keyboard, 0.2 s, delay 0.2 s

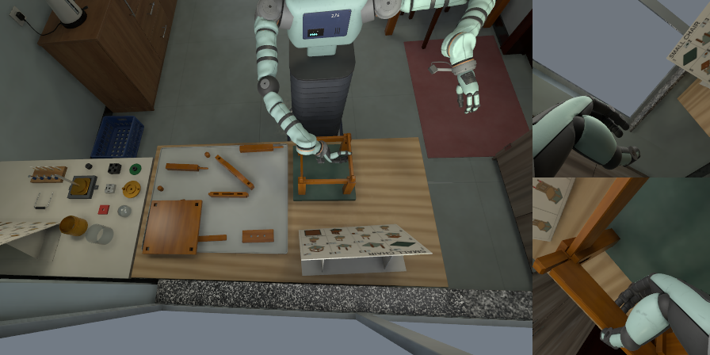R 216 1053 504, 100 1 -1, -2 100 -2, 31, tips 12 15 104, 17 59 105, 3 59 105. L 577 843 565, 23 89 -38, -13 42 90, 25, tips 13 -21 104, 18 -59 106, 3 -58 106. Base. Camera 2007, -11 92 37, 99 12 0

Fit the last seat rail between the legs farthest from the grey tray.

R> f2 s1 x15
